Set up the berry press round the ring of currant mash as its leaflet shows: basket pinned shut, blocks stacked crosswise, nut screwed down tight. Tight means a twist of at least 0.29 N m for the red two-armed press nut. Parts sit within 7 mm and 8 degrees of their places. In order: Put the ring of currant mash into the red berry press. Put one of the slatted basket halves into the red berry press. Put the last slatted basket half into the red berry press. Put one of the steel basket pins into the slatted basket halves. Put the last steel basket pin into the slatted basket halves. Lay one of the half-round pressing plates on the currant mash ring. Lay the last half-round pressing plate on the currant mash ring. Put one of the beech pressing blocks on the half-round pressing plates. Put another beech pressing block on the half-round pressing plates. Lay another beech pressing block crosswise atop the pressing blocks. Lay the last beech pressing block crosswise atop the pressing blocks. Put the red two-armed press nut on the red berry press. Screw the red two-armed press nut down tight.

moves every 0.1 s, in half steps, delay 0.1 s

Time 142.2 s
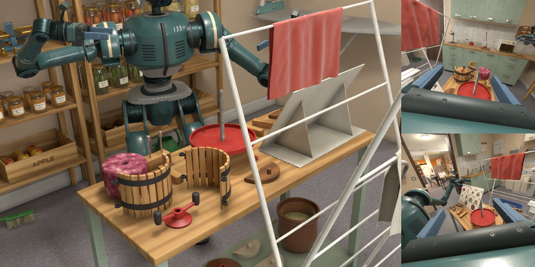C525 R422579619599512507508492401110e328614663 L558601632438507422422511562110e568654719

hold
B503497500
B511491499
B521483497
B529476496
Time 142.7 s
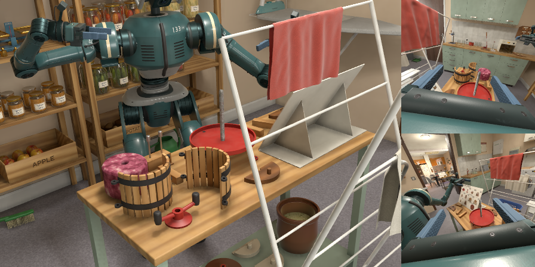C525 R421578616599512507508492401110e327614661 L557601629438507422423511562110e567654716

B534471496
B536470496
B534473496
B528478497
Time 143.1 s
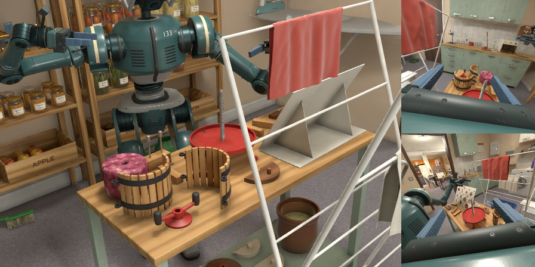C525 R411579598599512505506492400110e319614646 L547601609437508423423511563110e560654698

B519484498
B508492499
hold
hold
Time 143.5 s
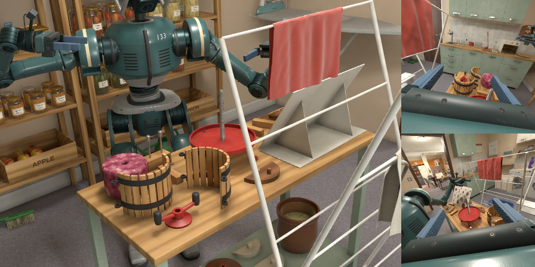C525 R407579589599512505506492400110e314614636 L543601600437508423424511564110e555654686

hold
hold
hold
hold
R501508496500498502500 L491506491504500497500
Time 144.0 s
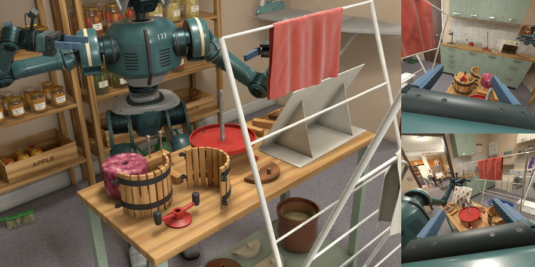C525 R408579590599512505506492400110e314614636 L544601601437507423424511564110e555654687

R503518492499496506500 L481512482505500495500
R508532485499492510500 L467520468511500492500
R511544480500488514500 L453530456517500490500
R514556474499484518500 L440538444520498485500
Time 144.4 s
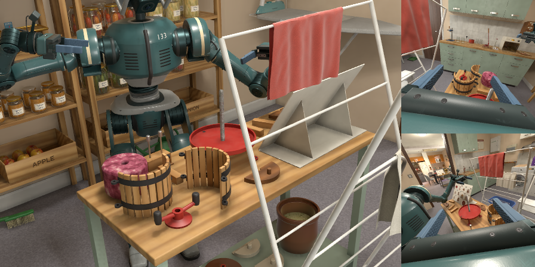C525 R408582588598516508509492401110e316617633 L539604597437513424424510564110e556653686

R514562470497482523500 L433544439522498483500e504480459
R516566467497482523500 L428546435524498484500e498480446
R516566467497482523500 L426546436524500484500e493480438
R514566470495482521500 L425546442524500482500e487480435
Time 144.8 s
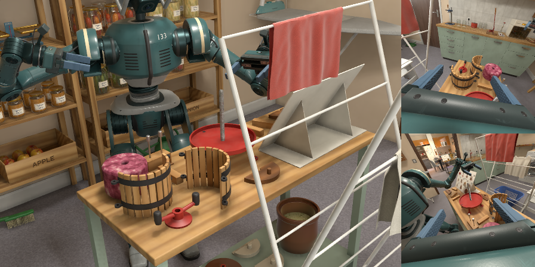C525 R411596582593531520523493403110e325623621 L525613584441533427424508565110e557649677

R514566470495482521500 L422546448524498482500e481482434
R512566468493482523500 L417546457524498482500e475484435
R511566466493482521500 L414548466524498482500e468486434
R514566468493482521500 L411548472524498482500e460488433
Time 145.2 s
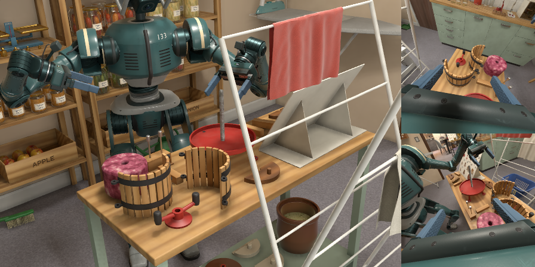C525 R414610575583547531538495408110e335625611 L508623573447553434425507566110e553645663

R514566468491484521500 L410548474524500482500
R511564466489484520500 L410548478524500482500
R511564466491482520500 L411546482524498484500
R511564466491482520500 L410546491524498484500
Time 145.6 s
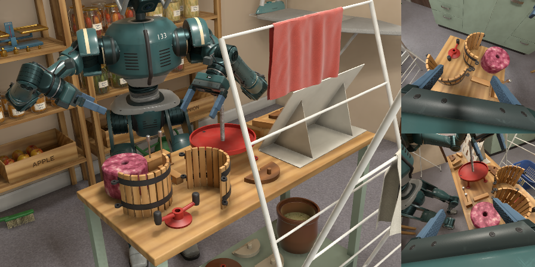C525 R417624567570561538550496414110e344625604 L489634567456571445425505566110e543642648

R513564466489482520500e537480477 L407546501524500482500
R511564466487482520500e535474477 L407544511524500482500
R511564464484482518500e537478479 L407542517524500482500
R511564462484482518500e544484480 L408542519524498482500
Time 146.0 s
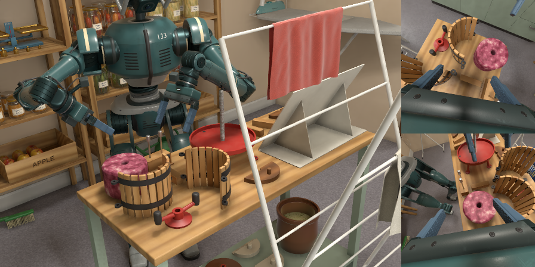C525 R419639560554573542563498422110e354622598 L469644567466585459425502566110e529638637

R511562462486484518500 L408540521524498482500
R510556468488486516500 L418536520520500485500
R508548473488488512500 L432530516516500488500
R507534479489490508500 L451522511513500492500
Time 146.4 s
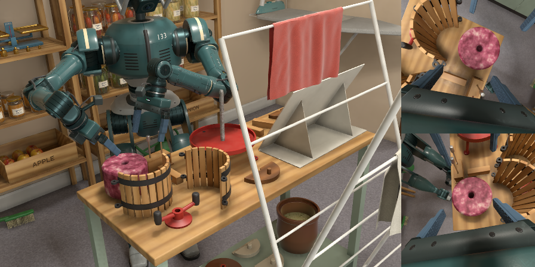C525 R422652552539583541572500431110e364620594 L450653571479594474424501565110e513635628

R504520487493494505500 L467514509509500495500
R501510494 L484506504e480504499
R500502498500500502500
hold
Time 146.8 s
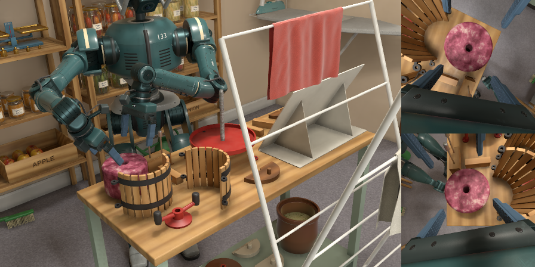C525 R423657549533587538576499435110e368620593 L442657573483597480424500565110e504634626

hold
hold
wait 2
R500508500 L502508500
R498518498 L502518500
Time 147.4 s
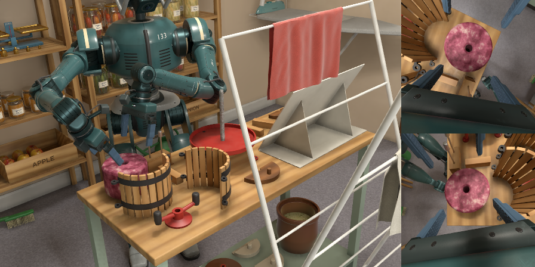C525 R423657549532587538576500435110e369620593 L442656573483597480424500565110e504634626

R495530497 L504530497
R495540497 L507540495
R497552496 L507552495
R500558498 L503558495
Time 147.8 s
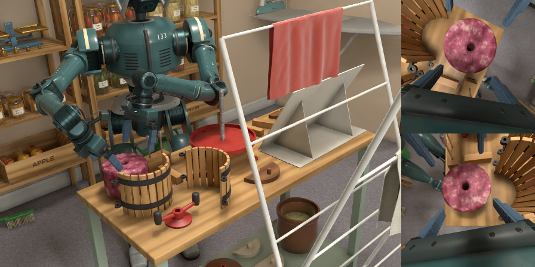C525 R422663548533586538576500435110e369622593 L443663572483597480424500565110e505637628

R500552502 L499554494
R503542506498500500500 L495546495
R505530507 L493530493
R507518509 L493518491
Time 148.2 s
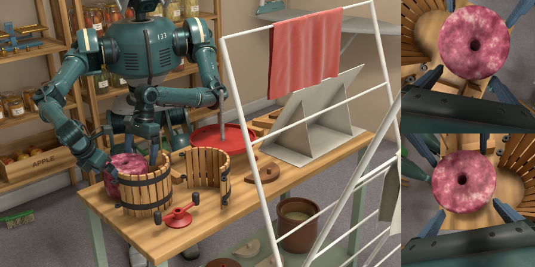C525 R422674548533587538576500435110e370627594 L443674571483597481424500565110e506642630

R507508509 L493508491
R507504509 L491504491
R510502511 L491500491
R512502514 L488500490
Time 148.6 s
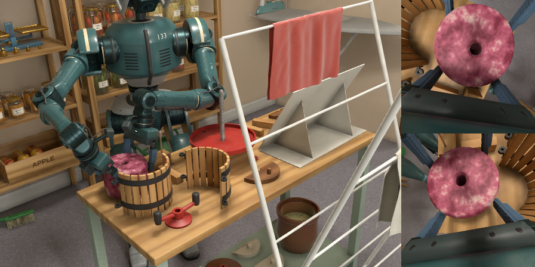C525 R423677550532587537576500434110e369628595 L442677570484597481424500565110e504641630

L488500488
R514502516 L488500486
R516502516
R516502516505496495500
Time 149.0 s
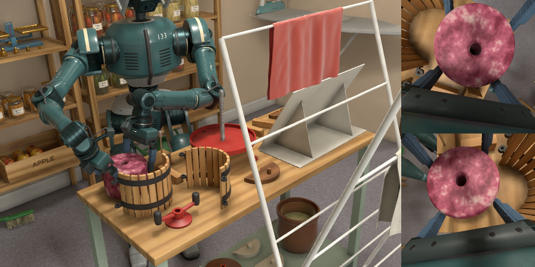C525 R423677550532588535575500434110e368628595 L442677569485597483425500566110e503641629

hold
hold
R516492516 L488490488
R516478516 L488476488
R516454516 L488452486
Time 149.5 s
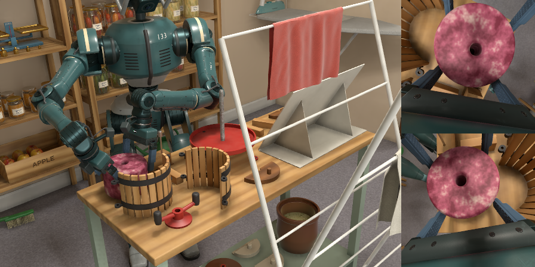C525 R423677550532588535575500434110e368628595 L442677569485597483425500566110e502640629

R519432518 L488426488
R521416519 L490410489e494468487
R525408523 L495400491e496464486
R534402527 L503396495e508456485
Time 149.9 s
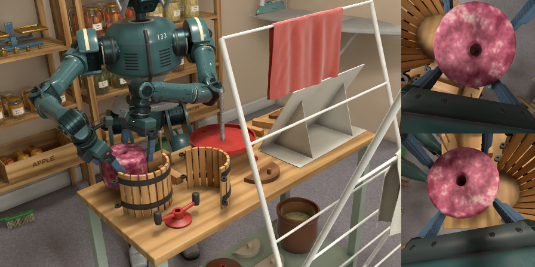C525 R423665550531588535575500434110e366623594 L442666569486598484425500566110e502635627

R545402532e513460490 L512396500e528440484
R554402537e515450490 L523396505e547426487
R560400540e517442492 L527394508e558414494
R563400544e523444493 L530396512e559410500
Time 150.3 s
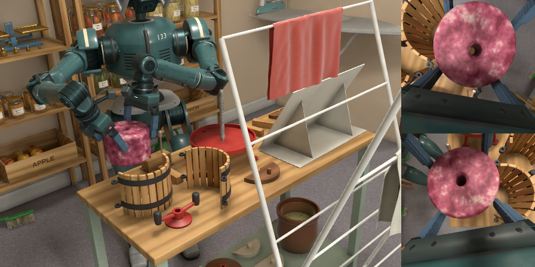C525 R428646552531588535575500433110e368614592 L447646572486598484425500566110e508623624

R563402544e529440494 L530396512e555406506
R563402544e534444497 L530398512e550404513
R563400544e538442499 L532398512e543410520
R565406547e541442502 L534404515e542422524
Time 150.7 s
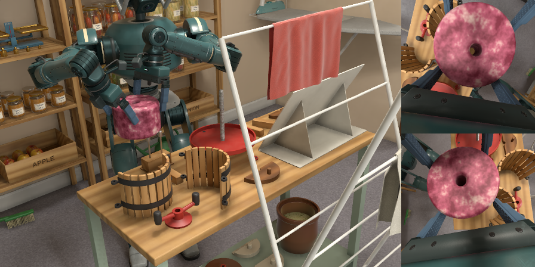C525 R437626557531588535575500434110e372601591 L456626577485598484424499565110e520603625

R570414549 L539410517491498505500e543430530
R578430554 L548428522e549444535
R587448558 L556446526e561458544
R598468565 L567466533e570480549
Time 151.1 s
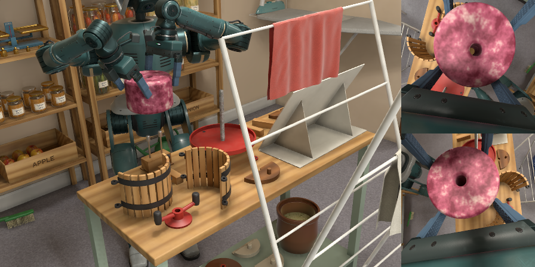C525 R448610563531588535575500434110e381590592 L467609583485598484424499565110e530589631

R605480570 L574478536e574496554
R607488574 L578486539e575498562
R607490574 L578490539e573496570
R607492574 L578490539e567504571
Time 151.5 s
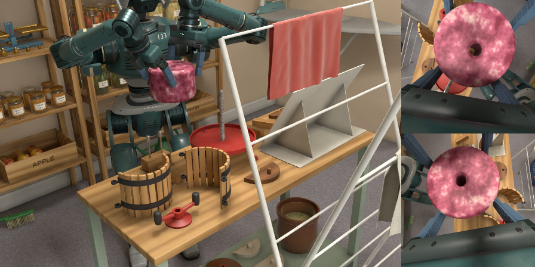C525 R467606573531588535575500434110e393587593 L485606593485598484424499565110e546586643

R607492574 L578490539
R608492576 L578490539
R604492576 L576492540
R595490571 L568490535
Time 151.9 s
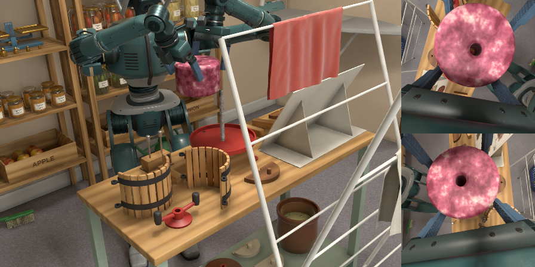C525 R487606584531588535575500434110e407585597 L505606604485598484424499565110e559589658

R584490563 L556490526492500503500
R564492552 L537492517
R545492544 L517494508
R529492534 L502492498
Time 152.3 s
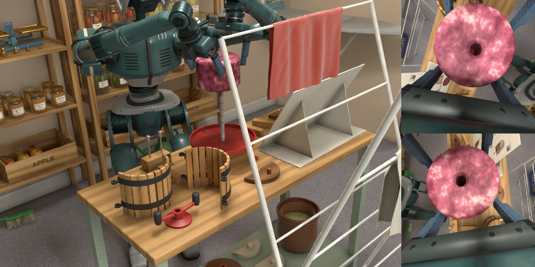C525 R502606592531588535575500434110e421584603 L520606612485598484424499565110e566592670

hold
hold
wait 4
R514494526 L486494490
R512496529 L487496492
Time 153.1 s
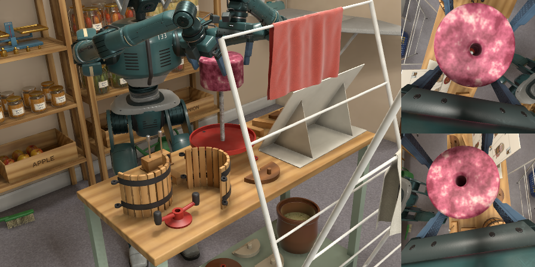C525 R503606593531588535575500434110e423584604 L522606613485598484424499565110e567593672

R512498529 L485500492
R512500531 L485502494
R512504531 L485506494
R512506531 L487508494
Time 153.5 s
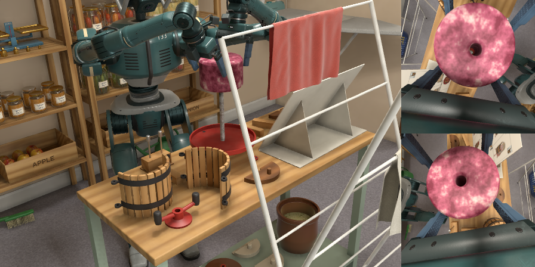C525 R503608593531588535575500434110e421585603 L521607613485598484424499565110e567594673

R514506528 L487508492
R514504526 L486506490
R514502524 L486502490
R514498524 L486498490
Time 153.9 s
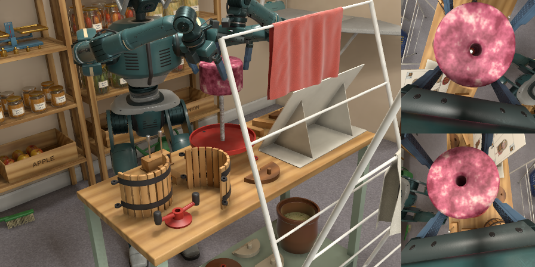C525 R503611594531588535575500434110e420586601 L521611614485598484424499565110e568595674

hold
hold
hold
R514496524 L486496488
R514504524 L486502488
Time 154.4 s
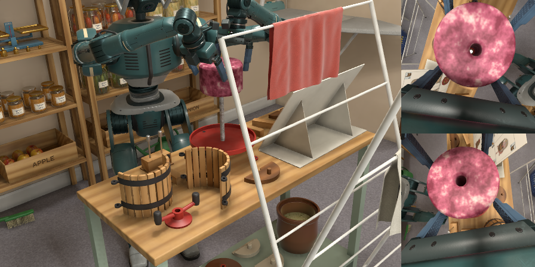C525 R503612594531588535575500434110e420587601 L521612614485598484424499565110e568596674

R514516526 L488516490
R514530526 L488530490
R514546526 L488546490
R514560524 L486558488e509520523
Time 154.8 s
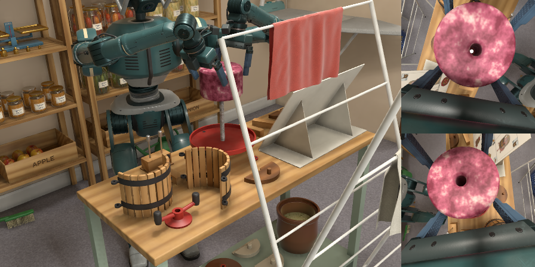C525 R503617594531588535575500434110e418590600 L521617614485598484424499565110e569598676

R514568524 L486568488
R514572526 L486570490
R514572526 L486572490491500505500
R514572526 L488572490
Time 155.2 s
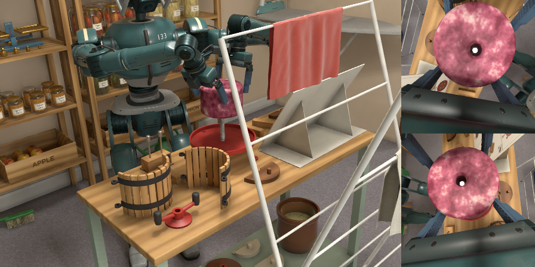C525 R503633594531588535575500434110e415599597 L521633614485598484424499565110e571603680

R514570526 L488568490
R514564526 L488560488
R514552524 L486548488
R514538524 L486534488
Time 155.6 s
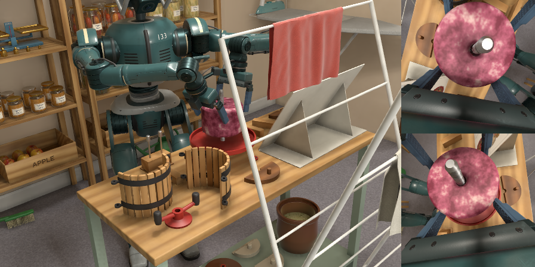C525 R503649594531588535575500434110e414608596 L521650614485598484424499565110e571609684

R514522524 L486520488
R514510524 L488508488
R514502524 L488500488
R514498524 L488496488
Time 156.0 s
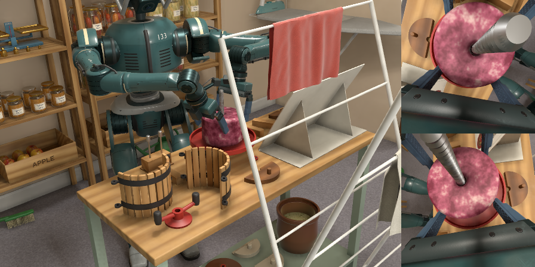C525 R503657594531588535575500434110e414612596 L521657614485598484424499565110e571611685

hold
hold
hold
R513490522 L490492489
R511490521 L493490491
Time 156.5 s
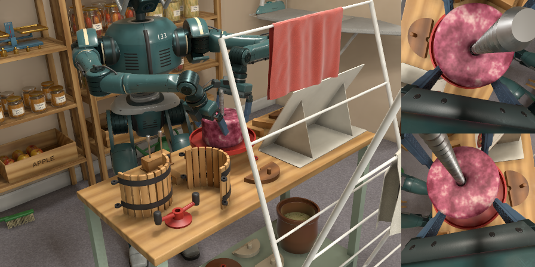C525 R503658594531588535575500434110e414612596 L521658614485597483424499565110e571611685

R508488515 L495488497
R501484508 L500486500
R494480499 L505480507
R486476490 L512474514
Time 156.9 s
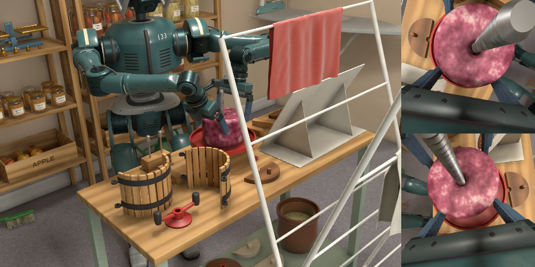C525 R503657594532587537575500434110e413612596 L521657615484597482424499565110e572611686

R484474484 L517476520
R488478484 L514480516
R490484487500500500500 L510484513
R493488491 L507488507
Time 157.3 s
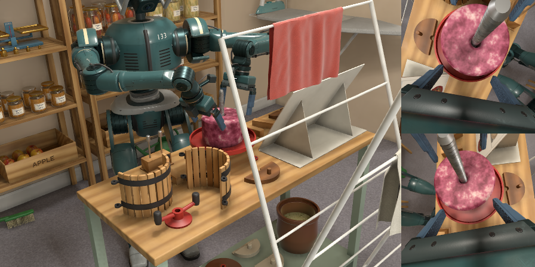C525 R500652592533587538576500435110e411610595 L524652618483597480424500565110e572609692

L503494504
hold
hold
hold
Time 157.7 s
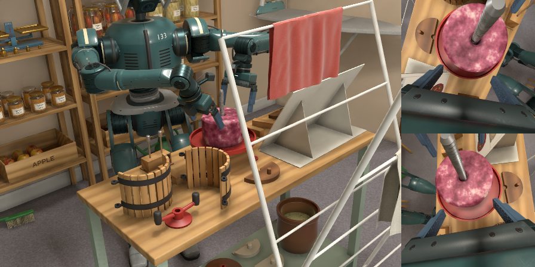C525 R499651591533587538576500435110e411610595 L525651619483597480424500565110e573609693

hold
R498494500 L500494498
R494488501500502500500 L497486494500498500500
R482482501500510500500 L488478484500496500500
R469478498500516500500 L477472469500492500460
R451478497498524500500 L467468450500488500460
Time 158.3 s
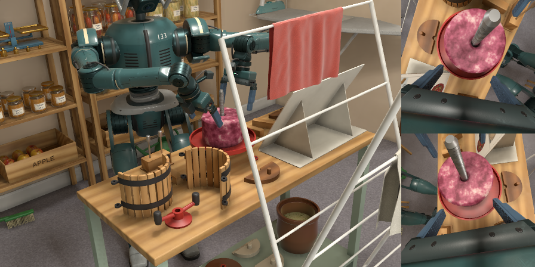C525 R498649591534587537574500433110e408609594 L524648618483596480423500564110e572608691

R437480499498530502500e411478484 L459466437498484500460e484484417
R429482498500534502500 L451466428498480500460e475482409
R427484498500536502500 L447468423498480502460e469484407
R425486499500536502500 L444474421498480502462e461484409
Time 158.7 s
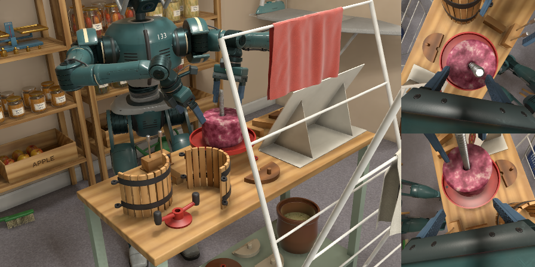C525 R485644591540587528557499418110e390605590 L515641605486596477416500554078e569606673

R423484499500536502500 L446478421498480500500
R423484499500536502500 L444486421498480500500
R425484499500536502500 L444492419498480500500
R423486499500536502500 L444498419498480500500
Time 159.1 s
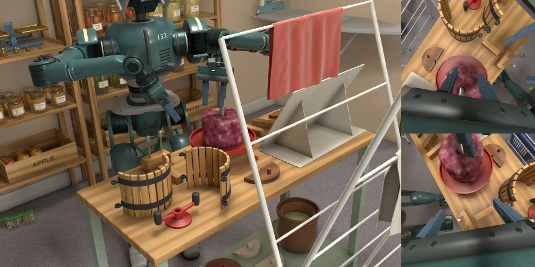C525 R468641590546588515532499405110e369601592 L503636587488596475409500541042e558603654

R423484497500536502500 L444502419498480500500
R423484499501536504500 L446508419496480501500
R423486499501536504500 L446512419496480501500
R423486499500536502500 L446522421498480500500
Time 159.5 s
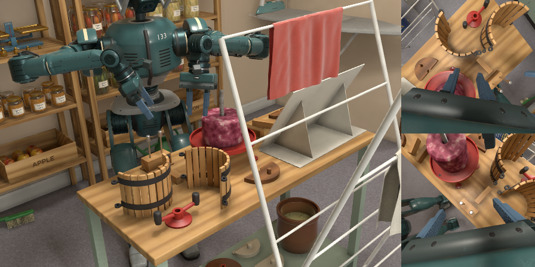C525 R451637590547588502505500400110e352599598 L491636569492596473404500527040e544601638

R421484499500538502500e432490544 L447530423498480500500
R421484499500538502500e436490547 L449536424496480501500
R421486499500536502500e439496551 L451538426496480501500
R421486499503536504500e445500550 L456536434498482500500
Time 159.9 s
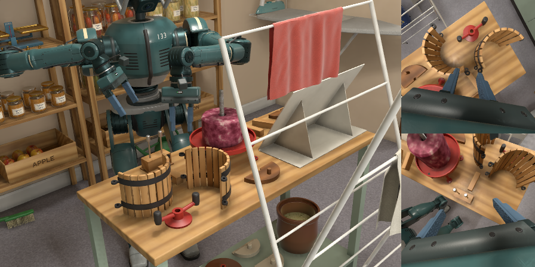C525 R434634590545589489476499403110e336597608 L479642552497596471401500511040e526601627

R419484497503536504500e445502554 L462530443498486500500
R421484499500536502500 L474522459498490500500
R421486501500536502500 L484516474498494498500
R421486499502536502500 L494508487498496498500
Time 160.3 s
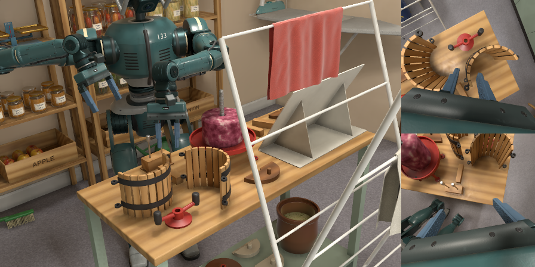C525 R416631590539589478450500413110e324598620 L471648540500595470400500500040e507603622

R419486499502536502500 L499502494
R419484501503536504500 L502500498
R421484501501536504500
R429486500500534502500
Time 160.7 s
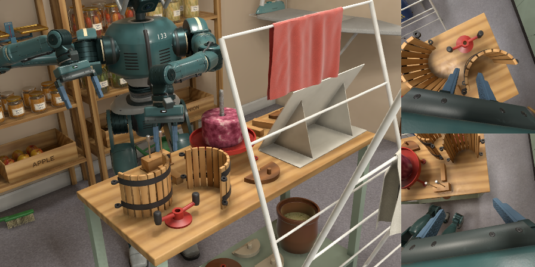C525 R399627590530590469428500430110e315601633 L470649538501595469400500498040e504604621

R439490499502528502500
R458492500502520502500
R474496500500512502500
R486498500500506500500
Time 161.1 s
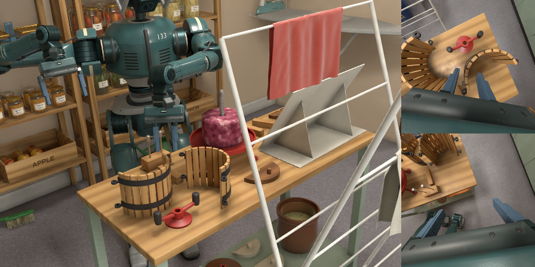C525 R386625591523591464415500447110e312604642 L470649538501595469400500498040e504604621

R496498501500502500500
hold
hold
L500508500
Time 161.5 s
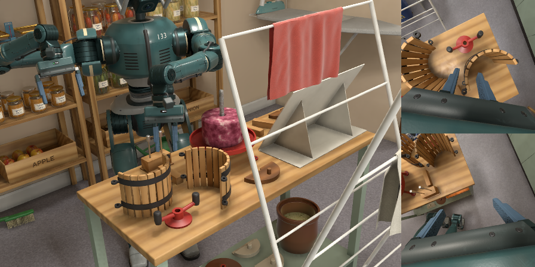C525 R384625591521591464414500449110e311604643 L470649538501595469400500498040e504604621

L500516500
L502530500500500502500
L502540500
L502548500
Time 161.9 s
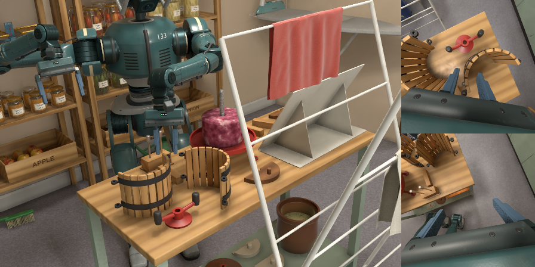C525 R384625591521591464414500449110e311604643 L470652538500595469400500498040e505605621

L500548500
L500542500
L500532500
L500520502
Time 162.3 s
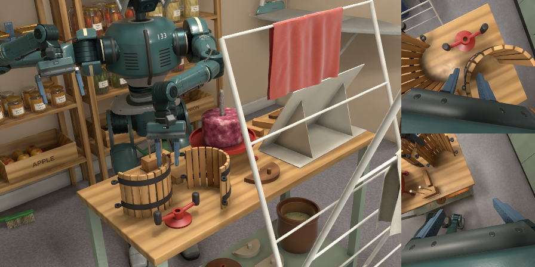C525 R384625591521591464414500449110e311604643 L470662538500595469400500498040e505611622

L500510500
hold
L500502500
L500500500500500500460
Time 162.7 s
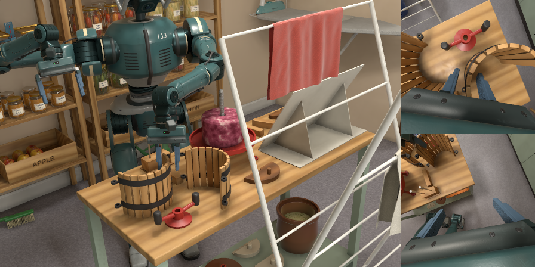C525 R384625591521591464414500449110e311604643 L470665538500595469400500498040e505612622

hold
hold
hold
hold
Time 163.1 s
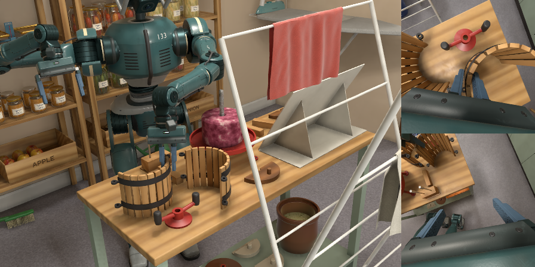C525 R384625591521591464414500449110e311604643 L470665538500595469400500498016e505612622

hold
hold
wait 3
L500494500
L500484500
